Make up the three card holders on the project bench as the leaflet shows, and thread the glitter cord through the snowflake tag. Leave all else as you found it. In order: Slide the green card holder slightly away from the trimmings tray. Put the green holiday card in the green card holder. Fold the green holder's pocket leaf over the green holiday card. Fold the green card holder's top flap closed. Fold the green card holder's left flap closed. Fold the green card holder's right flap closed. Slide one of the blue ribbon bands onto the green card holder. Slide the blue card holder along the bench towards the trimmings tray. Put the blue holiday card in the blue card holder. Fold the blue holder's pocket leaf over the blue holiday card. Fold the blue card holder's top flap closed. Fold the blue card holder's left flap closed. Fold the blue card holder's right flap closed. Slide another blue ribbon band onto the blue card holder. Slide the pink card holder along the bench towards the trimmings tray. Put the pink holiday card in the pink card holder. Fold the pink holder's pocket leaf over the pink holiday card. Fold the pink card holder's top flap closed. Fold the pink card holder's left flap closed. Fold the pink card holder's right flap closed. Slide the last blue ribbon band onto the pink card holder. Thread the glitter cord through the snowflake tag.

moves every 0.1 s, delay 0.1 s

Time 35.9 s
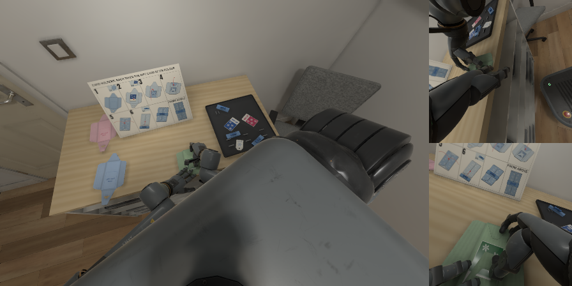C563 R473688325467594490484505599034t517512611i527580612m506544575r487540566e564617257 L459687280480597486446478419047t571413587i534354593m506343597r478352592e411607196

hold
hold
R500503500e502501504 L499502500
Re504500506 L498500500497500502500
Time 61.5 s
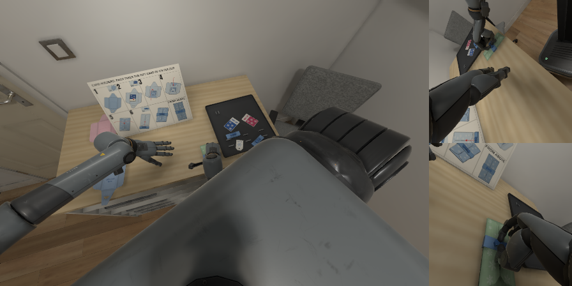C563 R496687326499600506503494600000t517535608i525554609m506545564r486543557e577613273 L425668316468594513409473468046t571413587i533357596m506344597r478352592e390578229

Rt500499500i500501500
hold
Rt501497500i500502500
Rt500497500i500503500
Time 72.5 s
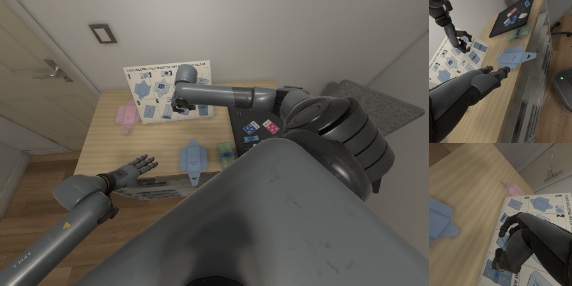C563 R468650370534593515407531518014t517525607i526567609m506544575r487540567e558591330 L425652282483598492450484415047t571413587i534354593m506344598r478352592e390578185

L499500499 B500500575
B500500578
B500500580
B500500581
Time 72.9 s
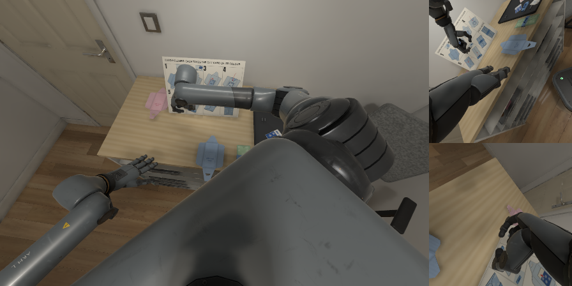C563 R468650370534593515407531518014t517525607i526567609m506544575r487540567e558591330 L425653282483598492450484415047t571413587i534354593m506344598r478352592e390578185

B500500581
B500500580
B500500579
B500500576
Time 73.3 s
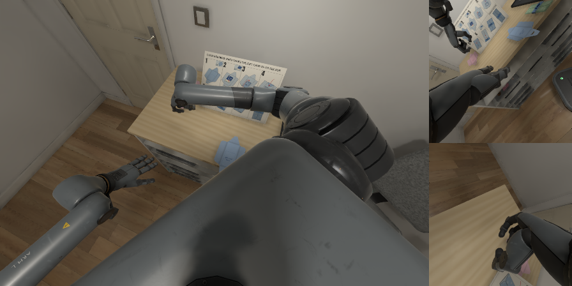C563 R468650370534593515407531518014t517525607i526567609m506544575r487540567e558591330 L425653282483598492450484415047t571413587i534354593m506344598r478352592e390578185

B500500571
B500500566
B500500561
B500500554
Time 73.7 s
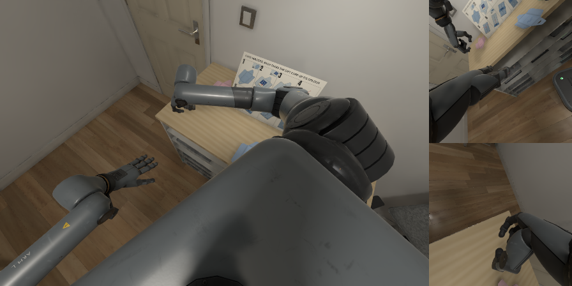C563 R468650370534593515407531518014t517525607i526567609m506544575r487540567e558591330 L425653282483598492450484415047t571413587i534354593m506344598r478352592e390578185

B500500547
R501500501 B500500538
L501500501 B500500531
R502500500 B500500522
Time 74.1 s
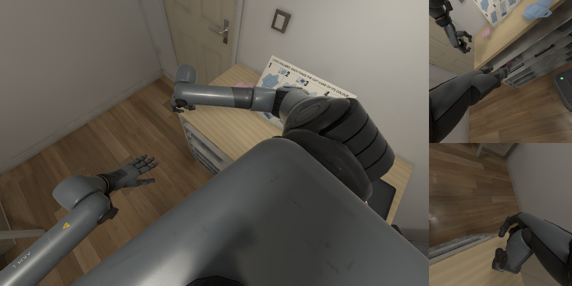C563 R468650370534593516407531518014t517525607i526567609m506544575r487540567e558591330 L425653282483598492450484415047t571413587i534354593m506344598r478352592e390578185

R502500500 B500500513
B499500504
B491500500
B477500499
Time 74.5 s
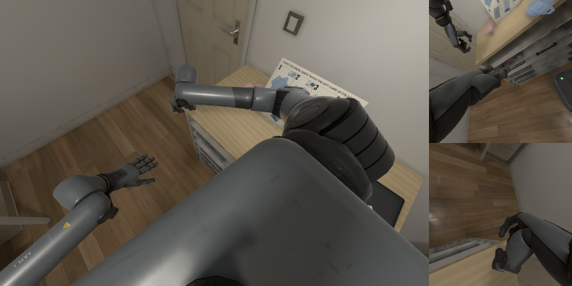C563 R468650370534593516407531518014t517525607i526567609m506544575r487540567e558591330 L425653282483598492450484415047t571413587i534354593m506344598r478352592e390578185

B463500500
B452500500
R504495494 B445500500
L503498497 B443500500
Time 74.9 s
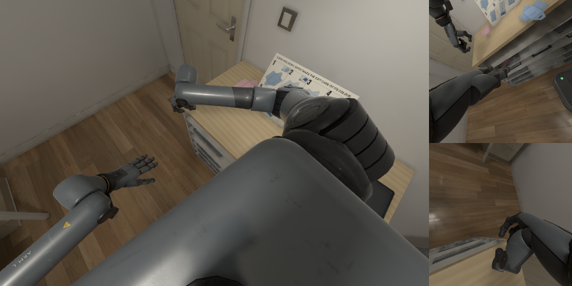C563 R469650370534593515407532518014t517525607i526567609m506544575r487540567e559591329 L425653281483598492450484415047t571413587i534354593m506344598r478352592e391578184

B445500500
B451500500
B462500500
B476500500
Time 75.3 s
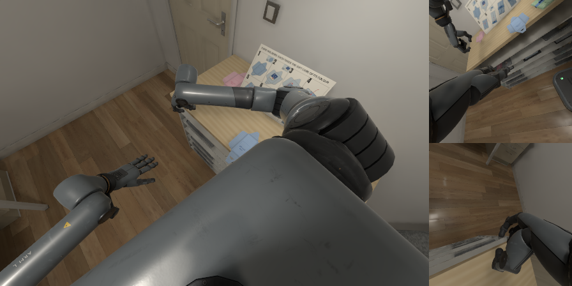C563 R468649371534593516407531518014t517525607i526567609m506544575r487540567e558591331 L425652282482598492450484415047t571413587i534354593m506344598r478352592e389578186

B491500500
B499500495
B501500486
B500500474
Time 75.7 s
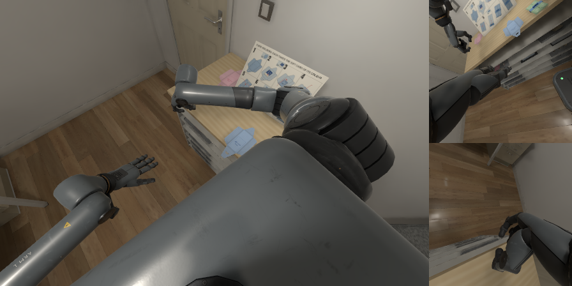C563 R468649371534593516407531518014t517525607i526567609m506544575r487540567e558591331 L425652282482598493450485415047t571413587i534354593m506344598r478352592e389578186

R503499499 B500500463
R505498498 L504498498 B500500454
B500500447
R501501501 B500500440
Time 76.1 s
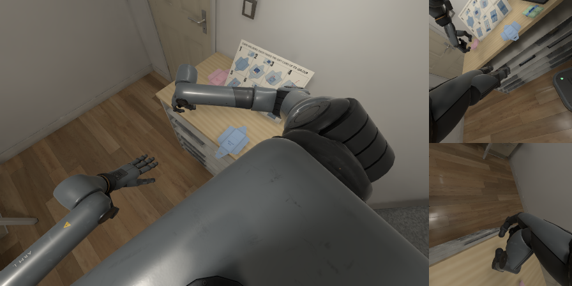C563 R468649371534593516407531518014t517525607i526567609m506544575r487540567e558591331 L425652282483598492450484415047t571413587i534354593m506344598r478352592e390578186

B500500434
B500500428
L501499500 B500500424
L502499500 B500500421
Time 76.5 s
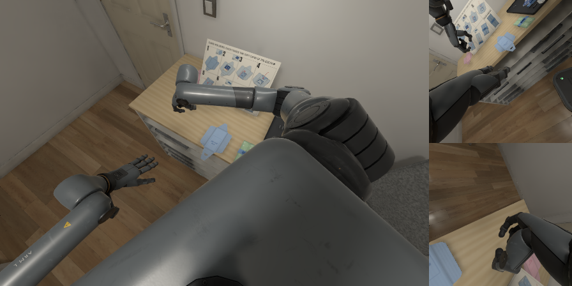C563 R469650370534593515407531518014t517525607i526567609m506544575r487540567e560591330 L425653282483598492450484415047t571413587i534354593m506344598r478352592e391578185

B500500421
B500500421
B500500423
B500500426
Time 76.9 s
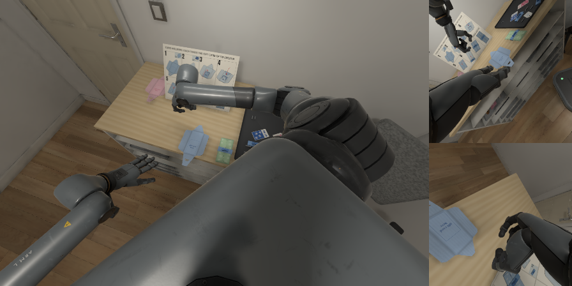C563 R469650370534593515407531518014t517525607i526567609m506544575r487540567e559591330 L425653282483598492450484415047t571413587i534354593m506344598r478352592e390579185

B500500430
B500500437
B500500443
B500500451
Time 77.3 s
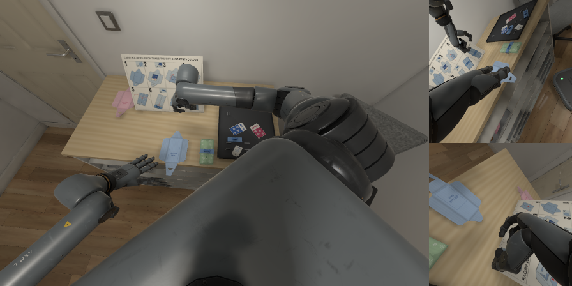C563 R469650370534593515407531518014t517525607i526567609m506544575r487540567e559591330 L425653282483598492450484415047t571413587i534354593m506344598r478352592e390579185

B500500460
B500500470
R499499499 B500500480
R498499499 L499500499 B500500490
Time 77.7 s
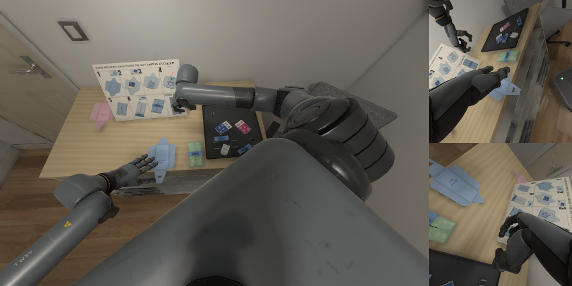C563 R469650370534593515407531518014t517525607i526567609m506544575r487540567e559591330 L425653282483598492450484415047t571413587i534354593m506344598r478352592e390579185

L499500498
hold
hold
hold
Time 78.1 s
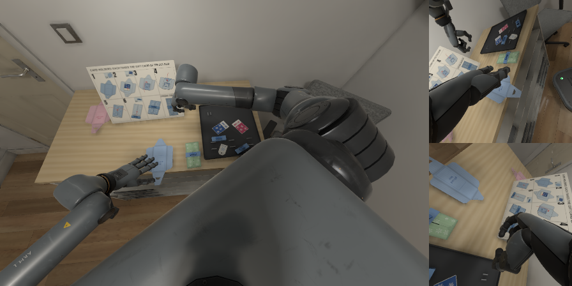C563 R468649370534593515407531518014t517525607i526567609m506544575r487540567e558591330 L425653282483598492450484415047t571413587i534354593m506344598r478352592e390578185

hold
hold
R500502500 L500502500
R500508500e500509500 L500509500e500509500
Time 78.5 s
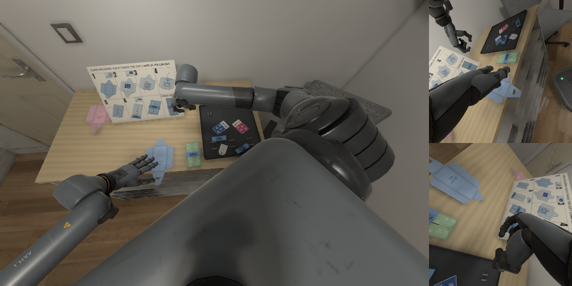C563 R468649370534593515407531518014t517525607i526567609m506544575r487540567e558591330 L425653282483598492450484415047t571413587i534354593m506344598r478352592e390578185

R500517500e500518500 L500517500e500517500
R500523500e500522500 L500522500e500522500
R500526500e500522499 L500526500e501524500
R500525500e500522499 L501525500e501523500
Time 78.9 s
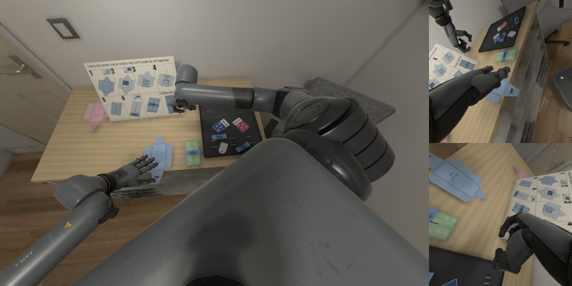C563 R468650370534593515407531518014t517525607i526567609m506544575r487540567e558591330 L425653282483598492450484415047t571413587i534354593m506344598r478352592e390579185

R500521500e500521500 L501521500e500521500
R500518500e500520500 L500519500e500520500
R500519500e500519500 L499519500e500519500
R500516500e501518501 L500516500e499517499
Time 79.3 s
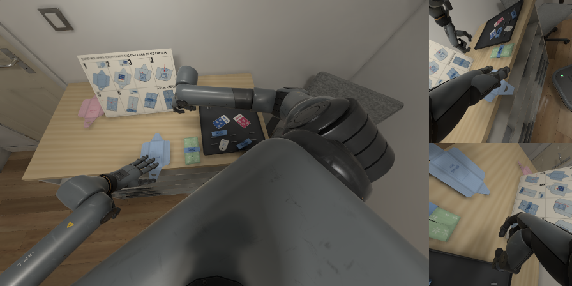C563 R468651370534593515407531518014t517525607i526567609m506544575r487540567e558591330 L425654282483598492450484415047t571413587i534354593m506344598r478352592e390579185

R500509500e501514502 L500509500e498512499
hold
hold
hold
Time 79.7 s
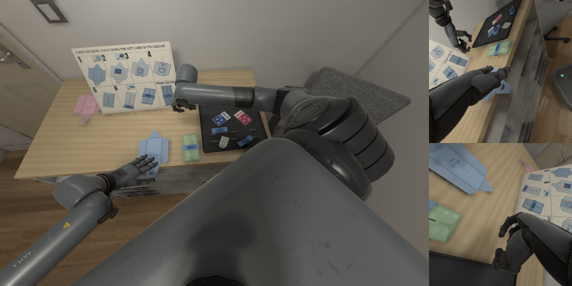C563 R468649370534593516407531518014t517525607i526567609m506544575r487540567e559591330 L425652282483598492450484415047t571413587i534354593m506344598r478352592e390578185

hold
R500501500500499500500t500499500i500501500 L499500499
R501500500499496500500t500494501i501506500 L495498494499501501500
R503498499498491499500t500489502i501512501 L489497486499502501500
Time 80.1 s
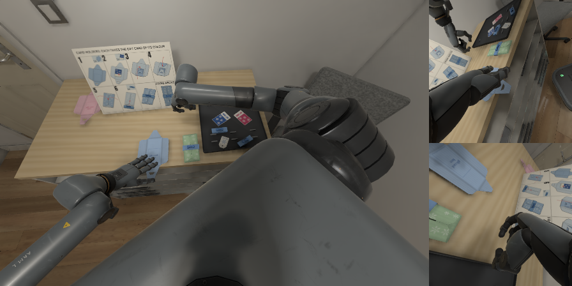C563 R468649370534593516407531518014t517525607i526567609m506544575r487540567e558591330 L425652282483598492450484415047t571413587i534354593m506344598r478352592e390578185

R504496498496483499500t500486506i501514506 L480498475498503502500
R506496497494477499500 L474501466497505502500
R507497497494473499500t500494504 L476511464496508502500
R509498497494472499500t500497502 L481519467495510501500
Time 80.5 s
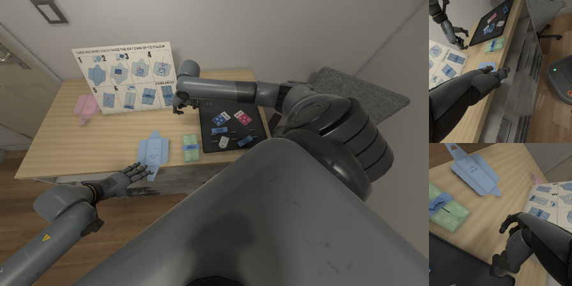C563 R470648370531593518406533493034t517512612i527582614m506544575r487540567e560587332 L416652272480597490446481418047t571413587i534354593m506344598r478352592e388567178

R511500497494471499500 L489522476495509501500
R512501498494471500500 L496519486497507501500
R513503498494471501500 L500512494498504500500
R515504498495471501500 L500505497
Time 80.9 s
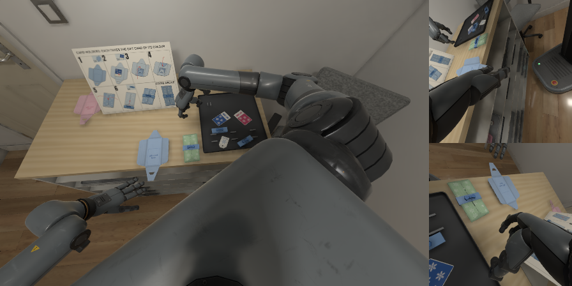C563 R474648368523595522418531451037t517509614i527583615m506544575r487540567e561583335 L411660260476596488436475427047t571413587i534354593m506344598r478352592e389563175

R516504497495471501500
R517504497494471502500
R518505499494471502500
R518505499494471502500
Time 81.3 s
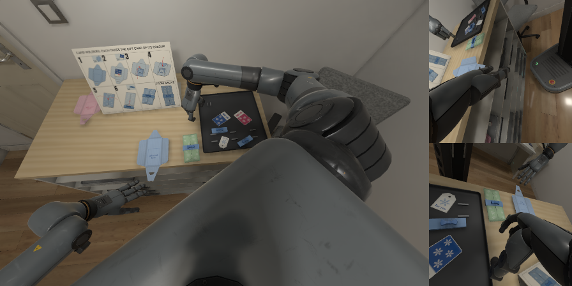C563 R481650367510597522447524418037t517509614i527583615m506544575r487540567e561581336 L411661260477596487435475428047t571413587i534354593m506344598r478352592e388563176

R519505499494471503500
R521505500494471503500
R523504501494471503500
R523504501493472503500
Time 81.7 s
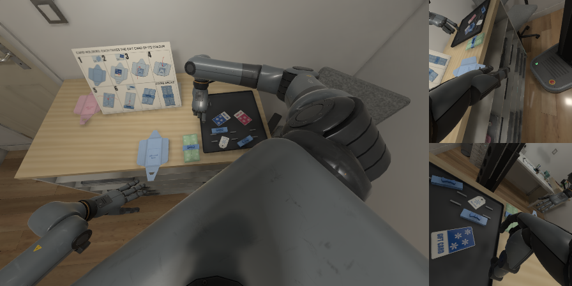C563 R489652367497599514488514402037t517509614i527583615m506544575r487540567e560580337 L411661260477596487435475428047t571413587i534354593m506344598r478352592e389563176

R524503502493472502500
R524503503493472502500
R524502503492472503500
R523503502493474503500
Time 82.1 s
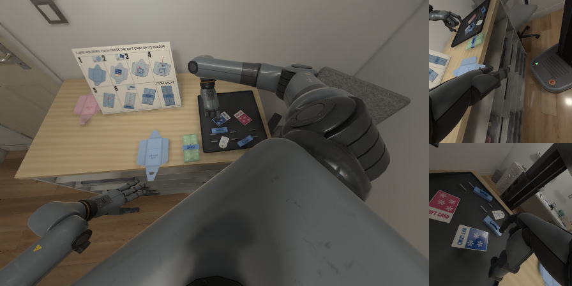C563 R499654367489599501530504405037t517509614i527583615m506544575r487540567e559579337 L411661260477596487435475428047t571413587i534354593m506344598r478352592e388563176

R518508502495481502500
R513512502496487501500
R506512501
R501510500500498499500
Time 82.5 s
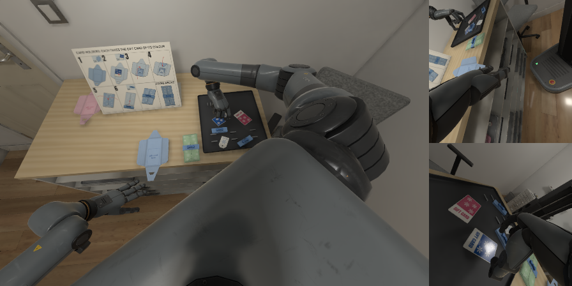C563 R508657368487598488557498418037t517509614i527583615m506544575r487540567e558579338 L411661260477596487435475428047t571413587i534354593m506344598r478352592e388563176

R500506500
hold
hold
hold
R501500502500501501500
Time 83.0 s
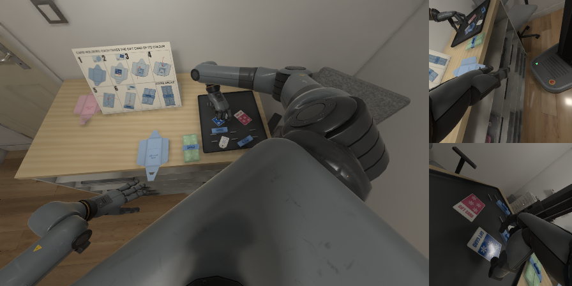C563 R508660368488599488559497419037t517509614i527583615m506544575r487540567e557580337 L411661260477596487435475428047t571413587i534354593m506344598r478352592e388563176

R502500505
R503500506500502500500
R503501506
hold
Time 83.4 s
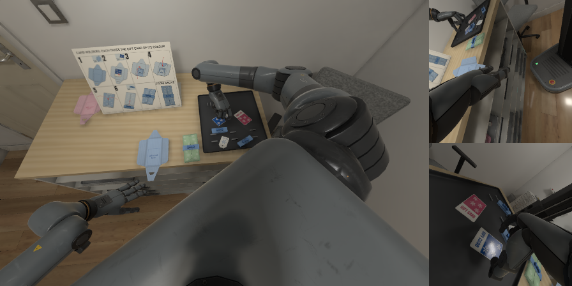C563 R509660369487598488557497418037t517509614i527583615m506544575r487540567e556580337 L411661260477596487435475428047t571413587i534354593m506344598r478352592e388563176

R500500501
hold
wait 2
R500502500
R500505500
